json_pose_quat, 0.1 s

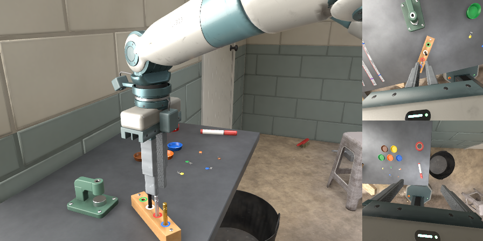R 573 5 357, 0 0 -100, 0 -100 0, 128. L 478 572 101, 0 0 -100, 0 -100 0, 19. Camera 174 1002 410, 47 -82 -32, -87 -49 -1
{"right": {"position": [0.573, 0.005, 0.357], "rotation": [0.001, 1.000, 0.000, -0.001], "gripper": 0.128}, "left": {"position": [0.478, 0.572, 0.101], "rotation": [0.002, 1.000, 0.000, 0.002], "gripper": 0.019}}

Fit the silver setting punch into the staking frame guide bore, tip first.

{"right": {"position": [0.574, 0.004, 0.356], "rotation": [0.000, 1.000, 0.000, -0.001]}, "left": {"position": [0.477, 0.573, 0.099], "rotation": [-0.001, 1.000, 0.000, 0.000]}}
